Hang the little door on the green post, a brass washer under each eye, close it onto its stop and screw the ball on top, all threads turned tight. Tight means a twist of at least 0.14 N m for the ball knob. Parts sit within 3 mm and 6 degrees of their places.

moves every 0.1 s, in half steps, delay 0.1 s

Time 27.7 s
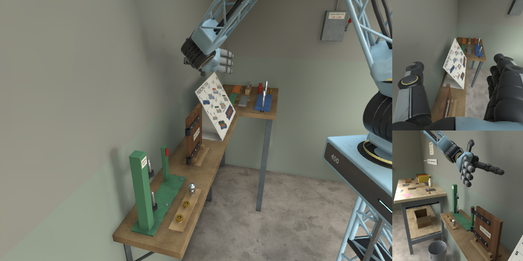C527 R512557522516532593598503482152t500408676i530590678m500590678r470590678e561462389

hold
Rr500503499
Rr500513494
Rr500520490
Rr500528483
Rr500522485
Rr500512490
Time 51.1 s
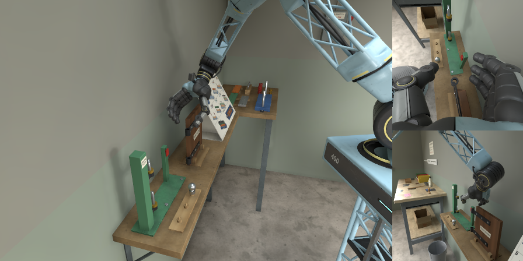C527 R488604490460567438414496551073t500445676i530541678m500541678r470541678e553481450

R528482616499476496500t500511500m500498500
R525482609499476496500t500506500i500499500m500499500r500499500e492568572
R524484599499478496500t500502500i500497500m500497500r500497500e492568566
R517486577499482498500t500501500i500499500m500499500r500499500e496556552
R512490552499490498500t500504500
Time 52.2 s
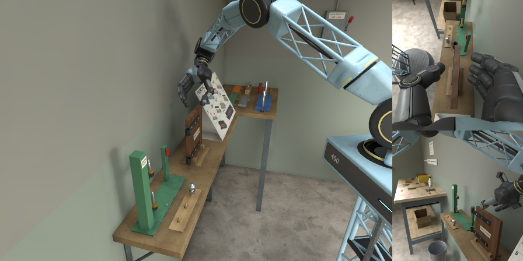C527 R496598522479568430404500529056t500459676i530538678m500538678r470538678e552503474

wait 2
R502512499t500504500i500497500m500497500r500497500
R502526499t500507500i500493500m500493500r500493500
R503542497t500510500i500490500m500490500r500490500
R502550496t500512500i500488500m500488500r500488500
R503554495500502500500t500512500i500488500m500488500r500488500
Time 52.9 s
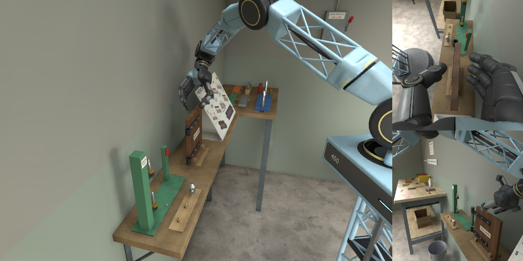C527 R497603522479568430404500529045t500464676i530532678m500532678r470532678e551504475

R503552497t500512500i500488500m500488500r500488500
R502546499t500512500i500489500m500489500r500489500
R502538499t500506498i500497499m500497499r500497499
R502528499t500514494i500493497m500493497r500494497e492514499
R502524499t500521490i500489495m500489495r500490495
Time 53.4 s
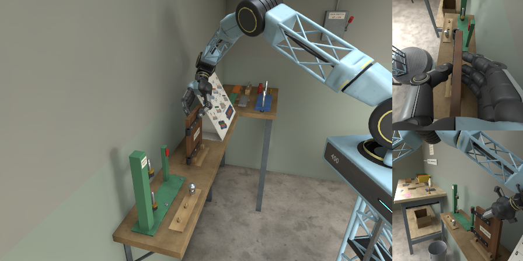C527 R497615522479568430404500529016t500479676i530518678m500518678r470518678e550509477

R500518500t500523490i500487495m500487495r500487495
Rt500523490i500486495
R500514500t500523489i500487495
hold
hold
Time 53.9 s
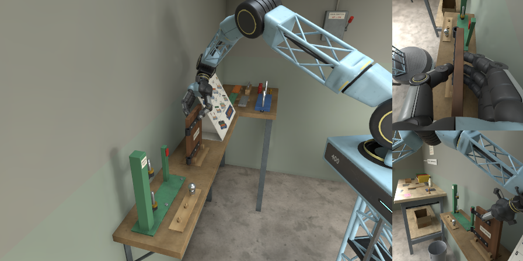C527 R497616522478568430404500530016t500479675i530519678m500519677r470518677e549511477

R500498500
R500480500
R498458494
R496436483501502502500
R487438449503508503500
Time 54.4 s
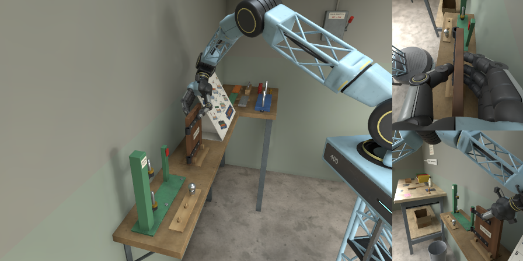C527 R497615522479568430405501530016t500479675i530519678m500519678r470519677e550509476

R475450417503510503500e500422430
R468464392501510502500e495424419
R467470387500510500500e499430420
R470478388499510498500e503438425
R468478389497510500500e506444428
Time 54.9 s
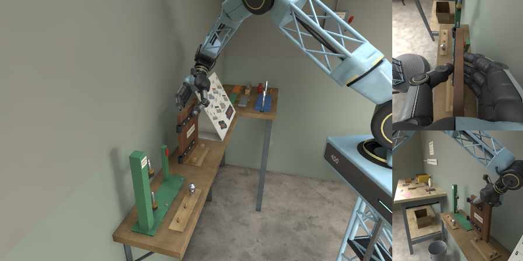C527 R491603501472569433407499537016t500480675i530519678m500519678r470519677e550491460

R464480387497508500500
R464482387497508500500
R464484387500506500500
R465486389500506500500
R467486397500506500500e507468440
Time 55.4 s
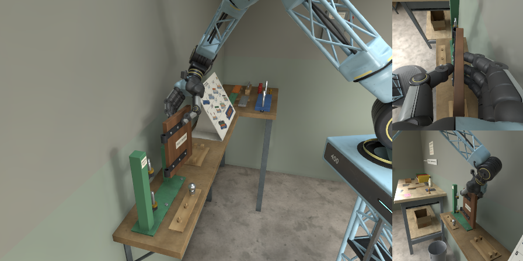C527 R483600476467568434410500544016t500480675i530519678m500519678r470519677e552478443

R472490412499506498500
R479494440
R488496460500502500500
R496496483
hold
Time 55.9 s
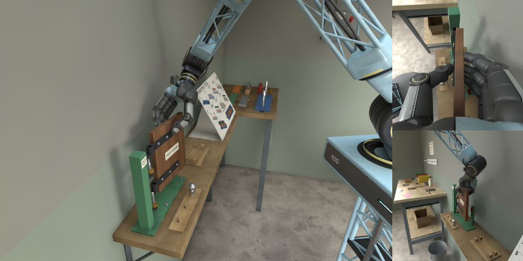C527 R475598454465568436412500548016t500480675i530519678m500519678r470519678e553473431

hold
hold
hold
R500496500
hold
hold
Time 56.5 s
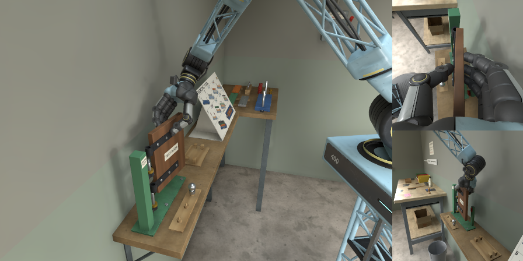C527 R475598453465568436412500548016t500480675i530519678m500519678r470519678e554472431

hold
R498498501
R496498501500500503500
R494498499
hold
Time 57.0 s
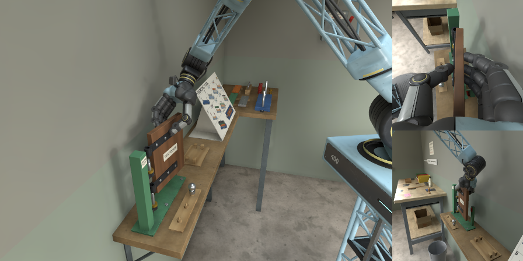C527 R474598453464568436412499548016t500480675i530519678m500519678r470519678e553473431

hold
hold
hold
R501502502
R501506502501500502500
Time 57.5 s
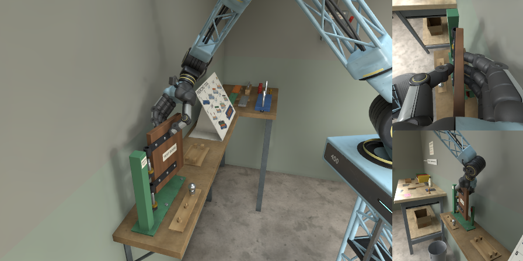C527 R474598453464568436412499548016t500480675i530519678m500519678r470519678e553473431

R501510502
R503512500
R502516499
R500520500
R500526500
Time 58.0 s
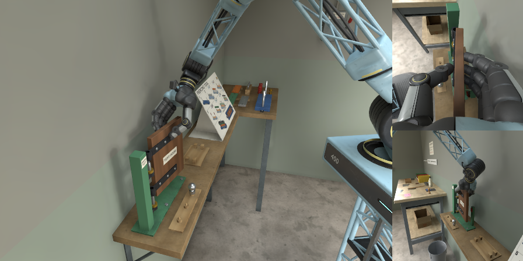C527 R474602453464568436412498548016t500480675i530519678m500519678r470519678e552474432

R501532502
R501534502
R500532500
R502522499
R503512500
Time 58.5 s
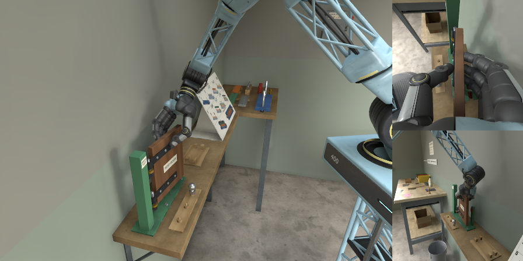C527 R474610453464568436412498548016t500480675i530519678m500519678r470519678e548478435

hold
R500500500
hold
hold
R493498501500494500500t500520491i500488496
R485498504500486500500t500517493i500490497m500490496r500489496e478520502
